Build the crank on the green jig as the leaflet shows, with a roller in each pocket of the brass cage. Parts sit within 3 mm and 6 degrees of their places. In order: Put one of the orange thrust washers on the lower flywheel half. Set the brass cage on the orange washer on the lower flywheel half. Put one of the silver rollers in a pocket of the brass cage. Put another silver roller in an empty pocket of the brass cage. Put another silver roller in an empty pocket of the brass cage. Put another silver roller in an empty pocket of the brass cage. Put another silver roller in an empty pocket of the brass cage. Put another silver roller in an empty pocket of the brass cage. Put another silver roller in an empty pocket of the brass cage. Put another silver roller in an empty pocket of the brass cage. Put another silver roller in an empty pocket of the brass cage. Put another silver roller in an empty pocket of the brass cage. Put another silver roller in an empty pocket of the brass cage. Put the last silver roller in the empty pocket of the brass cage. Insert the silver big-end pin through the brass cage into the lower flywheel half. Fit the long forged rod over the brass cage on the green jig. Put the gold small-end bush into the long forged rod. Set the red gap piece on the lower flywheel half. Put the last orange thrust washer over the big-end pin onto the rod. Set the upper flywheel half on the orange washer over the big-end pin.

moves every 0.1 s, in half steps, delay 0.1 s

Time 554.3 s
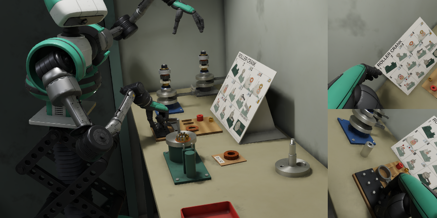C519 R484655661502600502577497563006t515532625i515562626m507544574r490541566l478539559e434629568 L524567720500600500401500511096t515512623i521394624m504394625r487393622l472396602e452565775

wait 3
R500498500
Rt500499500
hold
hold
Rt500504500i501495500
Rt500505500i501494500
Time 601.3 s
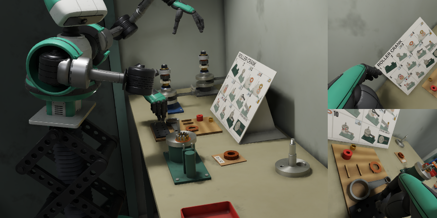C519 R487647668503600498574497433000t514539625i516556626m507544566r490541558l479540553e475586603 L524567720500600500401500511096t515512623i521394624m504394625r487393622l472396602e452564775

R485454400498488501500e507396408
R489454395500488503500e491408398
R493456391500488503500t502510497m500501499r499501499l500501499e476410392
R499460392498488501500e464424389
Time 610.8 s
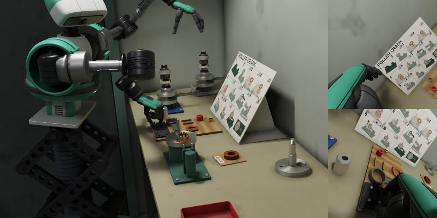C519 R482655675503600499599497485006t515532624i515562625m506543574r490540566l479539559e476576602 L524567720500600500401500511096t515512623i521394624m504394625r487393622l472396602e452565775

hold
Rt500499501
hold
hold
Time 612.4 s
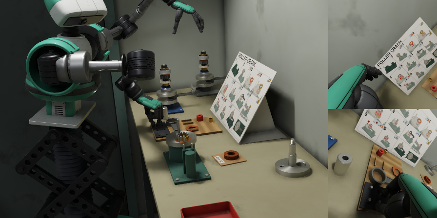C519 R481655675503600499599497485000t515537625i516556626m506543574r490540566l479539559e476576602 L524567719500600500401500511096t515512623i521394624m504394625r487393622l472396602e452565775

Rt501508496i502492496m501500497r500501498l500501498
R500498500t501510496i502492496r500500497l501500497
R500494500t501510497i502491497m500500497
R500490500m500500497r500500497l501500497
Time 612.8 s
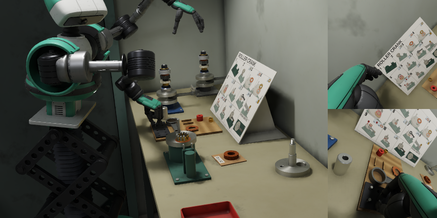C519 R482655675503600499599497485000t515538624i517555625m507543571r490540563l479539557e476576602 L524567720500600500401500511096t515512623i521394624m504394625r487393622l472396602e452565775

R500486500m500500497r500500497
R501480494m500500497l500500498
R505470484m500500497r500500497l500500498
R511458466500502500500
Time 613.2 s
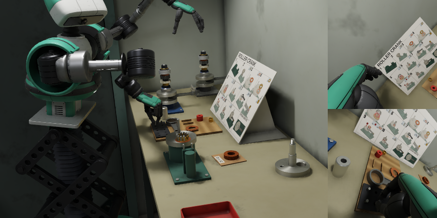C519 R482651673503600499599497485000t515538624i517555626m506543568r490540560l479539554e476574600 L524567720500600500401500511096t515512623i521394624m504394625r487393622l472396602e452565775

R520450444500504500500m500500497r500501497l500501498
R525444425500506500500e488454416
R529442414e479450405
R533444409500506500500m500501498r499501499l500501499e470452399
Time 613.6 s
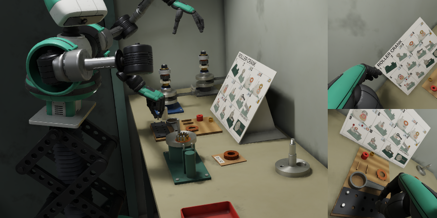C519 R487640660503600500598497482000t515538624i517555626m506543565r490541557l479540552e474565584 L524567719500600500401500511096t515512623i521394624m504394625r487393622l472396602e452565775

R530448405e459462395
R532446404500506500500e448466394
R533450403498506501500m500501499r500501499l500501499e440472397
R533454403498506501500e433478405
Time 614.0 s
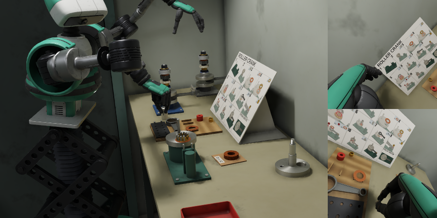C519 R493629640503600500598497479000t515538624i517555626m506545563r490542557l478541551e464558563 L524567719500600500401500511096t515512623i521394624m504394625r487393622l472396602e452565775

R535458402498506501500e427484410
R534458400500506500500e422492419
R535464399500506500500e421498425
R534468397500506500500e418506434
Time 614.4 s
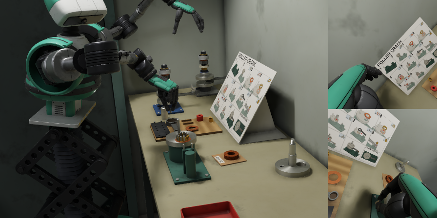C519 R500621620503600500597497475000t515538624i517555626m506545563r490542556l478542551e448557546 L524568720500600500401500511096t515512623i521394624m504394625r487393622l472396602e452565775

R537472395499506498500e419512442
R536484396499506498500e425518452
R536498396500506500500e434524460
R535516405500506500500e447524471
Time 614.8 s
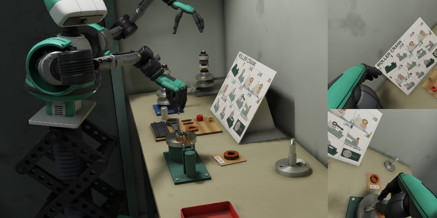C519 R507618599503600499596497471000t515538624i517555626m506545563r490542556l478542551e433560536 L524567719500600500401500511096t515512623i521394624m504394625r487393622l472396602e452565775

R528540419500506500500
R517554446
R509552473
R503536490t502509498r500501499
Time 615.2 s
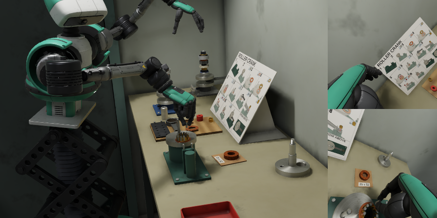C519 R511627586503600500595497469000t515538624i517555626m506545563r490542556l478542551e427565533 L524567719500600500401500511096t515512623i521394624m504394625r487393622l472396602e452565775

hold
R498504501
hold
hold
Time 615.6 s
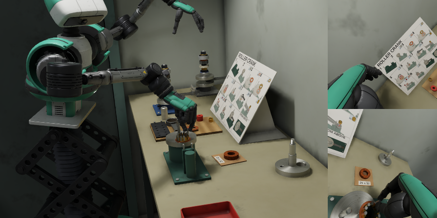C519 R511629586503600499595497468000t516538625i517555626m506545563r490543556l478542551e428566533 L524567719500600500401500511096t515512623i521394624m504394625r487393622l472396602e452565775

hold
R500498500
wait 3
R500502500
R499506498
R497510500
R497512500
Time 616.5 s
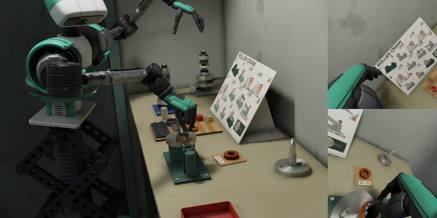C519 R511630586503600499595497468000t516538625i517555626m506545563r490543556l478542551e428566533 L524567719500600500401500511096t515512623i521394624m504394625r487393622l472396602e452565775

R500512500
R500508500
R500504500
R500506500
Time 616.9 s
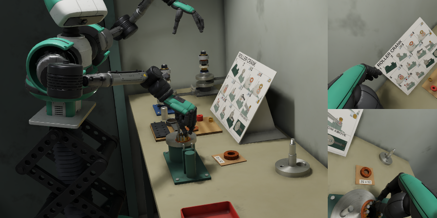C519 R511632586503600499595497469000t516538625i517555626m506545563r490543556l478542551e428566533 L524567719500600500401500511096t515512623i521394624m504394625r487393622l472396602e452565775

R500508500
R500512500
R500512500
hold
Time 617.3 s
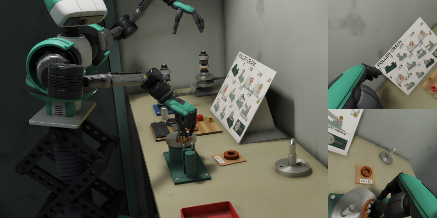C519 R511634586503600499595497468000t516538625i517555626m506545563r490543556l478542551e428567533 L524567719500600500401500511096t515512623i521394624m504394625r487393622l472396602e452565775

R500498500
hold
hold
hold
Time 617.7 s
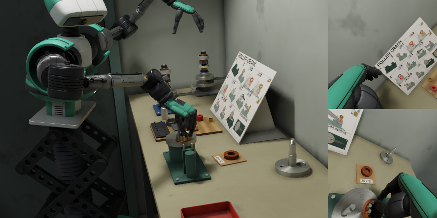C519 R511634586503600499595497468000t516538625i517555626m506545563r490543556l478542551e428567533 L524567719500600500401500511096t515512623i521394624m504394625r487393622l472396602e452565775

hold
hold
Rt502507498i501493498
Rt501502499i500498499
Rt500499500i500501500
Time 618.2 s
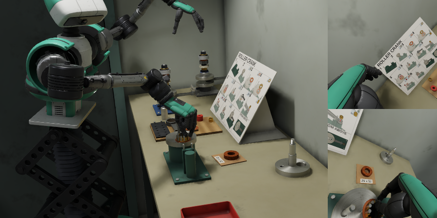C519 R511634586503600499595497468000t516538625i517556626m506545563r490543556l478542551e428567533 L524567719500600500401500511096t515512623i521394624m504394625r487393622l472396602e452565775

Rt500499500i500501500
Rt500498500i500502500
Rt500498500i500502500
Rt500494500i499505500m500500502r500499501l500499501
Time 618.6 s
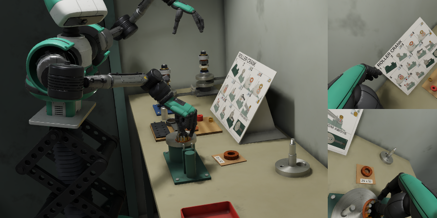C519 R511634586503600499595497468000t516536625i517557626m506545563r490543556l478542551e428567533 L524567719500600500401500511096t515512623i521394624m504394625r487393622l472396602e452565775

Rt500495500m500501504r500499502
Rt500497500m500499505r500499505l501498505
Rm500498507r500499504l501499504
Ri499500499m500499504r500499507
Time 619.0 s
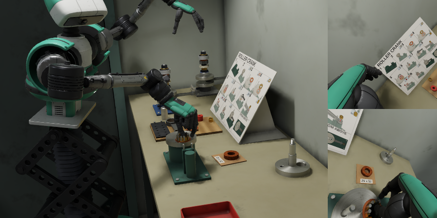C519 R511634586503600499595497468007t516531625i516562626m506545567r490542559l478540554e428567533 L524567719500600500401500511096t515512623i521394624m504394625r487393622l472396602e452565775

Rm500501503l500499505
Rm500500502r500499505
Rm500500502r500500502
R498494501m500500502r500500501
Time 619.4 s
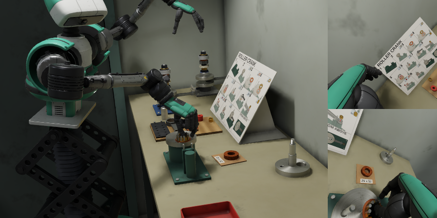C519 R511634586503600499595497469007t516531625i515562625m507544571r490540565l478539559e428567533 L524567719500600500401500511096t515512623i521394624m504394625r487393622l472396602e452565775

R498474501m500500502
R498448507500498500500
R491430530500486500500
R486430559500472500500
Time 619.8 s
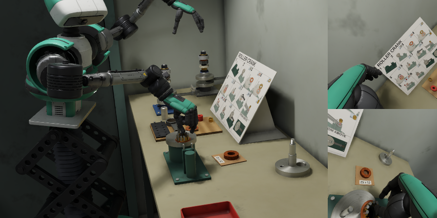C519 R511627587503600499595497470007t516531625i515562625m507544574r490541566l478539559e427565533 L524567719500600500401500511096t515512623i521394624m504394625r487393622l472396602e452565775

R478450586498464501500t499500499
R474476604500462500500e540476519
R472500613500462500500e551476526
R472514613500462500500
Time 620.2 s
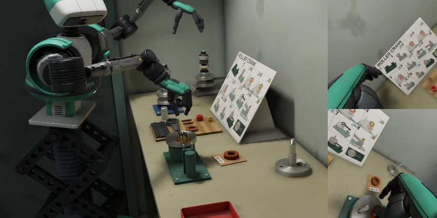C519 R507619605503600500600497494006t515532624i515562625m507544574r490541566l478539559e434561537 L524567719500600500401500511096t515512623i521394624m504394625r487393622l472396602e452565775

R472524613501462502500
R472530611501462502500
R472534611502462499500e567502547
R472536608502462499500e567502557
